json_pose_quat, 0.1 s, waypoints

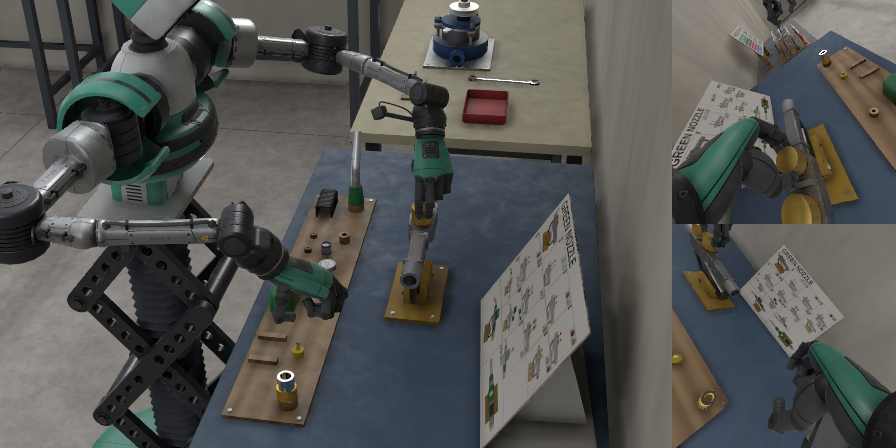R 412 -409 1044, 0 -1 -100, 90 43 0, 27, tips 16 17 107, 16 76 107, 6 44 74, -10 40 66, -21 39 60. L 528 64 986, 0 -3 -100, -20 98 -3, 33, tips 17 -23 124, 24 -71 125, 6 -70 125, -10 -40 59, -21 -40 54. Base. Camera 732 -1568 1969, -19 83 -53, 98 21 -3
{"right": {"position": [0.412, -0.409, 1.044], "rotation": [0.001, 0.533, 0.846, -0.002], "gripper": 0.027, "thumb": [0.016, 0.017, 0.107], "index": [0.016, 0.076, 0.107], "middle": [0.006, 0.044, 0.074], "ring": [-0.010, 0.040, 0.066], "little": [-0.021, 0.039, 0.060]}, "left": {"position": [0.528, 0.064, 0.986], "rotation": [0.003, 0.100, -0.995, 0.016], "gripper": 0.033, "thumb": [0.017, -0.023, 0.124], "index": [0.024, -0.071, 0.125], "middle": [0.006, -0.070, 0.125], "ring": [-0.010, -0.040, 0.059], "little": [-0.021, -0.040, 0.054]}, "base": [0.000, 0.000, 0.000]}

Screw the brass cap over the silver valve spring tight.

{"right": {"rotation": [0.001, 0.532, 0.846, -0.004], "thumb": [0.016, 0.018, 0.107], "ring": [-0.010, 0.041, 0.066]}, "left": {"position": [0.530, 0.063, 0.986], "rotation": [0.013, -0.309, -0.951, 0.014], "gripper": 0.018, "thumb": [0.018, -0.052, 0.114], "index": [0.022, -0.053, 0.121], "middle": [0.006, -0.055, 0.120], "ring": [-0.010, -0.042, 0.057], "little": [-0.022, -0.042, 0.051]}, "base": [0.000, 0.000, 0.001]}
